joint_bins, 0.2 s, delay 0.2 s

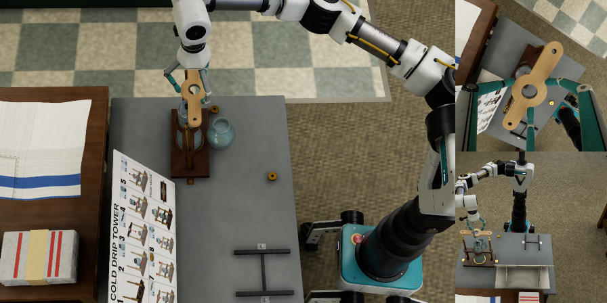R joints 102 30 -79 51 -94 106 13, 697 -216 332, 0 0 -100, -99 -14 0, 69, tips 0 -45 199, 34 18 199, -35 18 198. Torso joints 306. Camera 561 590 1614, 2 -44 -90, -99 -10 3

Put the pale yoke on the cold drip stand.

127 126 128 123 127 126 125 79 128 128 128 128 128 128 128 128 128 128
